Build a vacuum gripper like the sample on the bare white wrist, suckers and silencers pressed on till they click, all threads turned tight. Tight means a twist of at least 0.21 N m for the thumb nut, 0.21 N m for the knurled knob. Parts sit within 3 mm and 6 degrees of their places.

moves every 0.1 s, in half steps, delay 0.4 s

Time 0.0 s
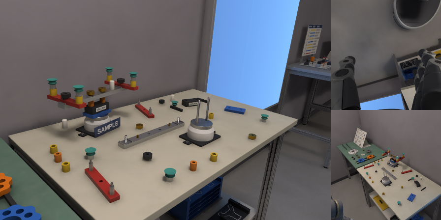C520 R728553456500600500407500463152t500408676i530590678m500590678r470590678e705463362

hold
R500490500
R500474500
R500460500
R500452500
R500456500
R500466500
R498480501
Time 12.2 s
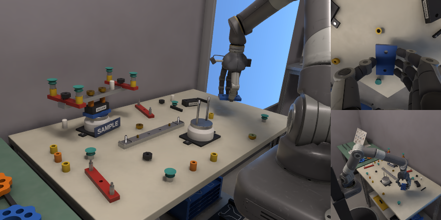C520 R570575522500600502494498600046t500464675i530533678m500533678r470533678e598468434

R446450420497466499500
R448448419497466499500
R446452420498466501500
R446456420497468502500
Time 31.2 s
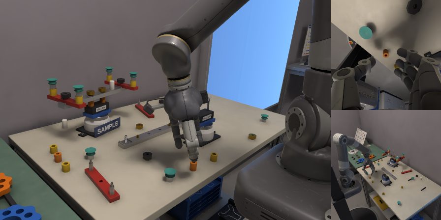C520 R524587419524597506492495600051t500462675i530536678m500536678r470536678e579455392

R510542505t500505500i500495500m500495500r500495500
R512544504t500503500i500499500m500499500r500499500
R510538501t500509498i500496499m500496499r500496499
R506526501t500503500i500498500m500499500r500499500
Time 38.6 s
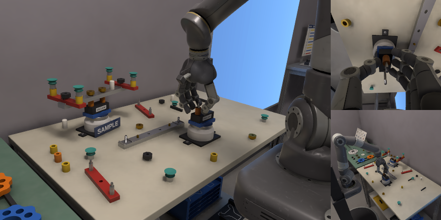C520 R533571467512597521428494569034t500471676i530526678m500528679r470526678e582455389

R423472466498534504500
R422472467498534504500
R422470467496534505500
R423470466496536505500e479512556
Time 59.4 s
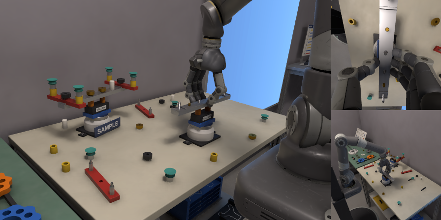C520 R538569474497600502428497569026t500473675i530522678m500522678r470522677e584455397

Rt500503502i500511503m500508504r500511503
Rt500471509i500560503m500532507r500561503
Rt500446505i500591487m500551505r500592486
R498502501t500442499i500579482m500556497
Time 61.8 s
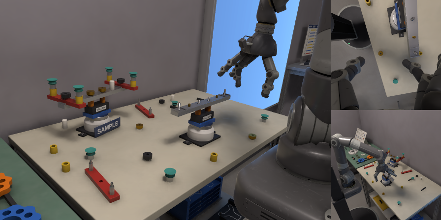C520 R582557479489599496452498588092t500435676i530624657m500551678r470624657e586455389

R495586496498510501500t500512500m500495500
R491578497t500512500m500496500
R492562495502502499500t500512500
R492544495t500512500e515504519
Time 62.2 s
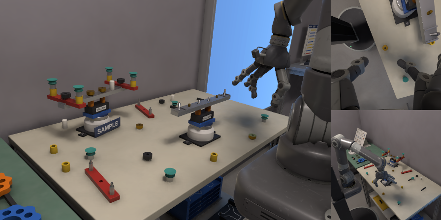C520 R591570479486599495462500592068t500445676i530624657m500537678r470624657e590455397

R496526498t500502500m500496499
R500510500t500508498i500496504m500485496r500496503
R497502499t500504500i500501500m500501500r500500499
Rt500509498i500498502m500492498r500498502
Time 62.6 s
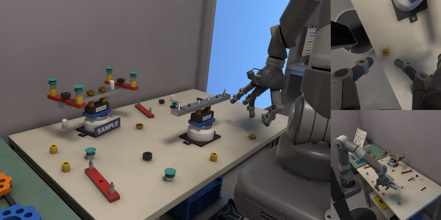C520 R589585478486599494465501594050t500458676i530624657m500532678r470624657e594457405

Rt500502501i500501499m500508502r500503498
R500508500i500501499
R497522499500498500500i500504496r500501499
R494536499
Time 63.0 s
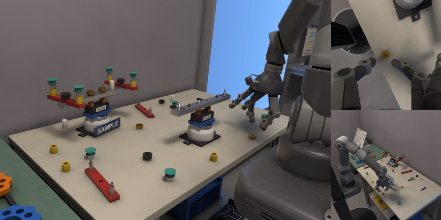C520 R589588478486599495465500594037t500465675i530624658m500525676r470622659e594457405

R493544497
R492544495i500504496r500502498
R493534497i500503497
R496520498
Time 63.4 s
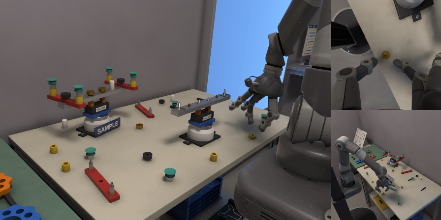C520 R588592478486599494464500593041t500466676i530622659m500531678r470623658e596458408

R499508498
hold
Ri500503497
hold
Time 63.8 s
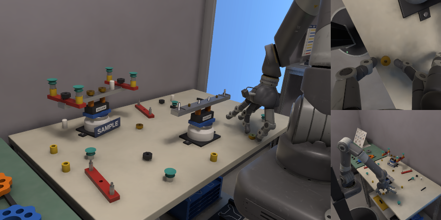C520 R587600477486599494464500593042t500466676i530621660m500531678r470622659e598459414

Rt500508500i500504496m500493500r500502498
Rt500512500m500489500
Rt500512500m500488500
Rt500512500m500488500
Rt500502499m500497499
Rt500505497i500502498m500492496r500501499
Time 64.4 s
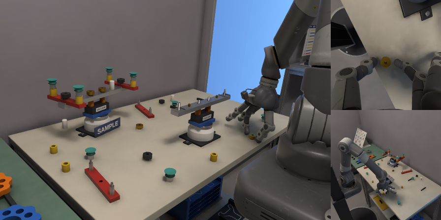C520 R587600477486599494464500593037t500468676i530620661m500528678r470622659e597459414

Rt500509496i500498502m500485493r500497503
Rt500511496i500494504m500483493r500493506
R501492502t500511496i500493505r500491507
R504474502i500493505r500492506
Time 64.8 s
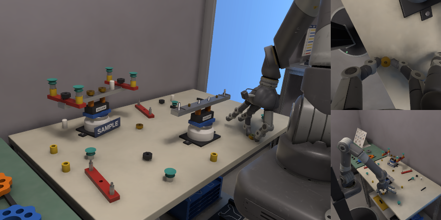C520 R587600477486599494464500593023t500475676i530620661m500521678r470621660e597459413

R507452503i500492505r500494505
R509434503t500507498i500492505m500489497r500495503
R512420504t500506498i500492505m500491497
R513408506t500507498i500492504m500489496
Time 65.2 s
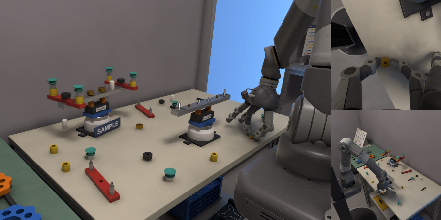C520 R587599477486599494464500593021t500476675i530613666m500520677r470614666e597459412

R514402507498496501500t500508497i500494503m500487495
R513404506498492501500t500509497i500496502m500485494
R509414506498484501500t500510497i500496502m500483494
R502422506499474498500i500496502
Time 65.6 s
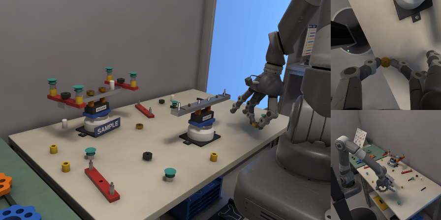C520 R589583478486599495464500593021t500476675i530604672m500521678r470604673e592456400

R492430505499468498500
R477438505497464499500i500497501m500484494
R462450503497464499500
R447466503498466501500
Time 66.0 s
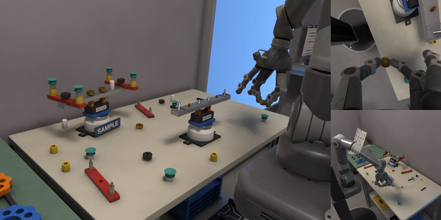C520 R592563479486599494456499590021t500476675i530598675m500520677r470602674e588455393

R436482501498466501500
R433496500500464500500
R431506499500464500500
R431512499500466500500
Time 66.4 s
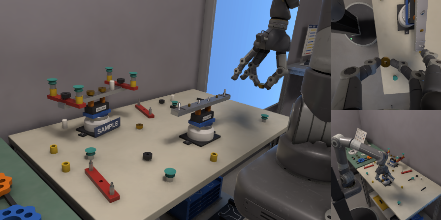C520 R585550480489599491434500575021t500476675i530594676m500520677r470602674e587455392

R432516498500466500500t500509497m500487495r500506496
R432518498498466501500t500505498m500492497
R432518498501466502500t500505499m500493498
R432518498501466502500t500504499i500501499m500493498r500506496
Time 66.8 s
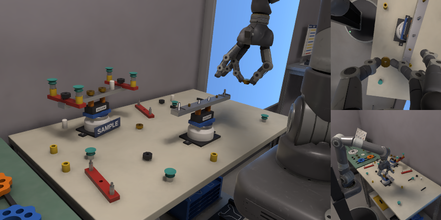C520 R570550480492599488416500554021t500476675i530594676m500520677r470602674e587455394

R434518497500466500500t500505498m500491497
R437520498500466500500t500504499i500501500m500493498
R450522499501472502500i500501500e504506533
R476526499501484502500t500505499i500501500m500492498e508506523
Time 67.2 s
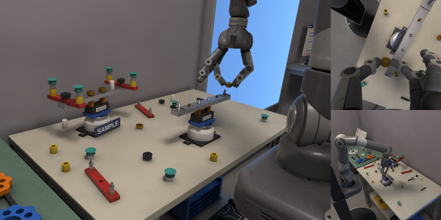C520 R554554479496599485404500527022t500476675i530594676m500521678r470603674e586456400

R496522500501494502500t500506498m500490496
R497512499t500505498i500499500m500492497
R499502498t500504499m500493498
Ri500501500m500493498
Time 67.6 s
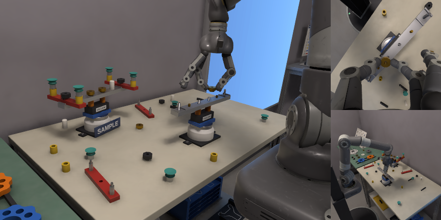C520 R543560479499599485400501507022t500476676i530596676m500521678r470603673e587457408

Ri500502499r500506496
hold
R501504502499500503500
R503508501500500504500
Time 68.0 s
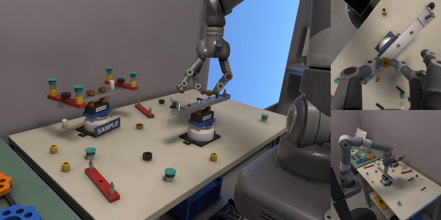C520 R543561479499599485400500506022t500476676i530595676m500521678r470603673e587457408

R503510501
R500510500
R499510498
R500510500
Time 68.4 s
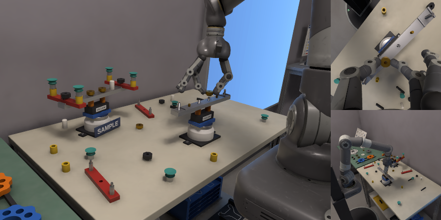C520 R543562479497599485400498506022t500476676i530597675m500521678r470605672e587457408

R500510500
R500508500
Rt500505498i500501500m500492497
Rt500506498i500500501m500490497
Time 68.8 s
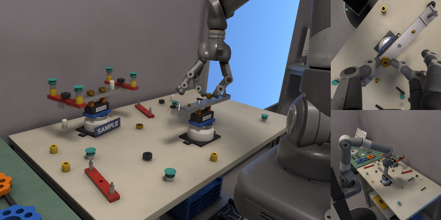C520 R543564479497599485400498506022t500476676i530597675m500521678r470605672e587458409

Rt500508498i500499501m500488496r500503498
R500502500502502499500t500509497i500498501m500486495
R501502502502516499500t500510497m500484494
R501500502500536500500t500510497i500499500m500483494
R501500502500550500500i500499500
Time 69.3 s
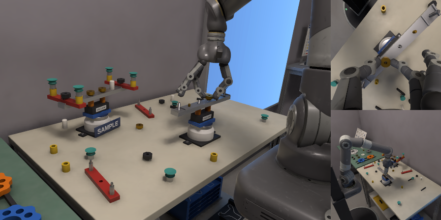C520 R543565479497599486400498507021t500476675i530597676m500521678r470605672e587458409

R503502501500558500500r500502498
R503502501500556500500
R503500501500550500500
R501500502500532500500
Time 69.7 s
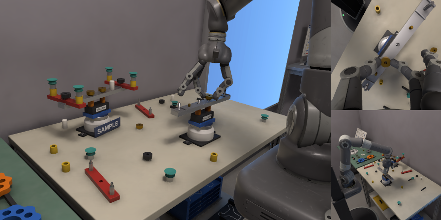C520 R543565479494599487405498530020t500476675i530595676m500520677r470606672e587457407

hold
hold
Rt500509497m500486495r500506497
Rt500504499m500494498r500502499
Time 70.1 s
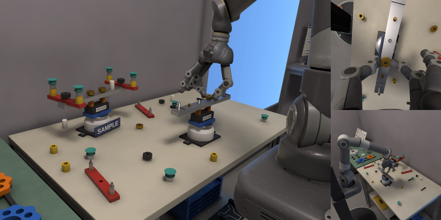C520 R543565479490599490422499562020t500476675i530595676m500520677r470602674e587457404

R501502502498500501500t500499500m500501500r500499500
Rt500498500m500502500r500497502
Rt500497500m500503500
Rt500496500m500504500r500497502
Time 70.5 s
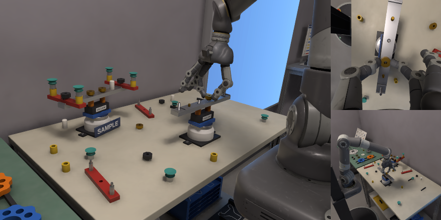C520 R543565479490599490421499562021t500476676i530595676m500520678r470605672e587457404

R496500500507498496500t500491500i500512494m500508500r500509494
R492500503512500490500t500493500i500520489m500508500r500514491
R489500502515500486500i500522486r500512492
R491500501515500486500i500516489r500514489
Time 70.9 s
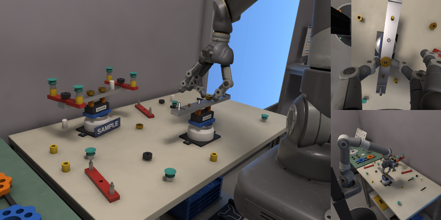C520 R544565479490599489422499562027t500473676i530595676m500524678r470602674e587457404

Ri500512491r500511491
R498498501i500508494r500508494
Rr500506495
Rr500503497
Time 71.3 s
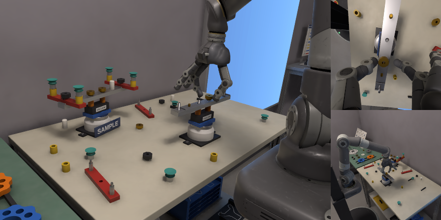C520 R542566480499600499422500562041t500466676i530618662m500531678r470616664e585456401

R499500498i500501499
R490500495502498499500r500502498
R477502491r500504496
R473500491
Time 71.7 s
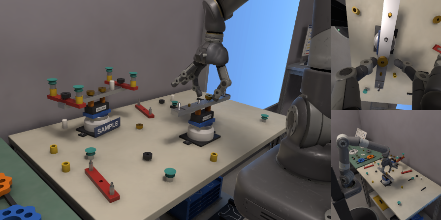C520 R542565480499600500422500562042t500466676i530624658m500531678r470623659e585456401

R472500497
R474500505
R476500511t500504499
R479500516t500505499
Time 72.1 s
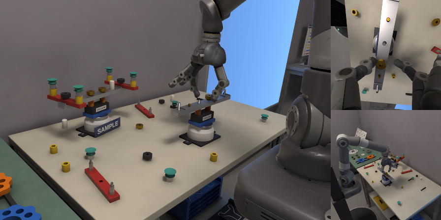C520 R538566479500600500421500561044t500464676i530623658m500531678r470622660e584456401

R484500522t500507499
R490500528t500508499
R499500532
R506500532
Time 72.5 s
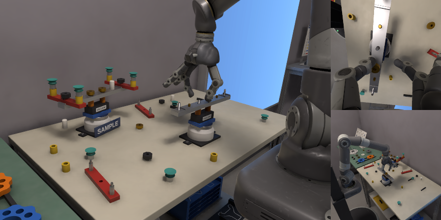C520 R533566480500600500421500562046t500462676i530623658m500531678r470622660e584457405

R515500531
R520502523t500498500
R522502516t500496501
R525502510t500494501
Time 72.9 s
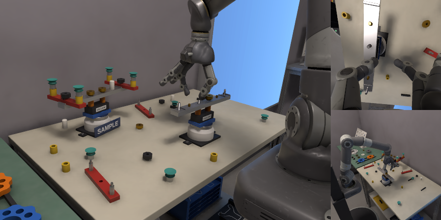C520 R532565486500600500421500562036t500472675i530623658m500531678r470622660e584458410

R527502504t500493501
R527502497t500492502
R527502490t500490502
R524502482t500489502
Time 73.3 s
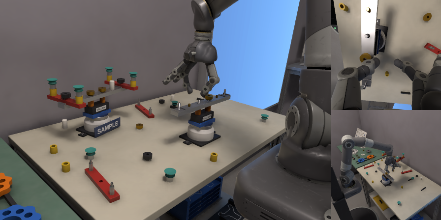C520 R535566489500600500421500561035t500473674i530623658m500531678r470622660e585459412

R517502475t500488502
R510500472
R503500472t500493501
R497500473t500497501
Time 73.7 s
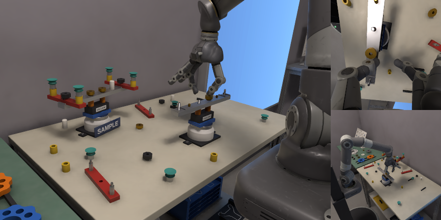C520 R541566488500600501421499561039t500469675i530623658m500531678r470622660e586458408

R492500477t500501500
R487500480t500505499
R482500483t500506499
R479500490
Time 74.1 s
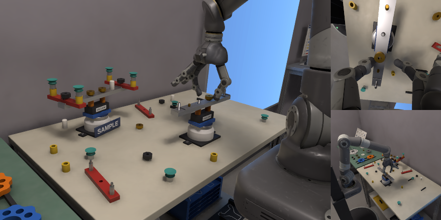C520 R542566482500600501421499561048t500460677i530623658m500531678r470622660e585456403

R476500496t500505499
R476500504
R476500511t500505499
R478500517t500506499
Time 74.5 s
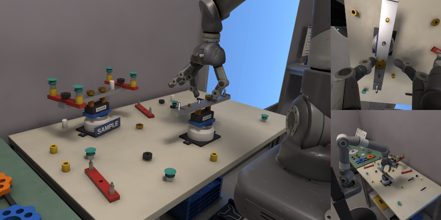C520 R538566479500600500421500561045t500463676i530623658m500531678r470622660e584456401

R484500522t500507499
R492500529t500507499
R498500527t500505499
R507500533
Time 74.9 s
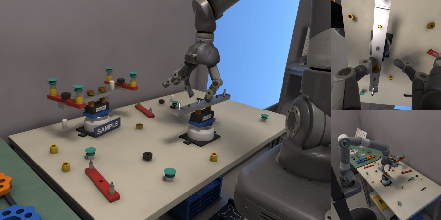C520 R532566480500600500421500562044t500464676i530623658m500531678r470622660e584457405

R515500531t500502500e510504522
R517500522t500498501
R521502515t500496501
R525502510t500494501
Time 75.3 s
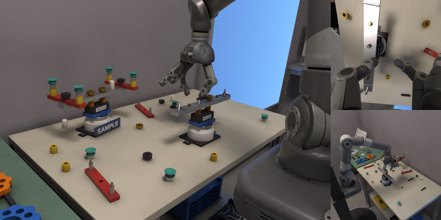C520 R531566485500600500421500562037t500471675i530623658m500531678r470622660e584458410

R528502506t500493502
R527500497t500492502
R527502490t500491502
R523502480t500490502
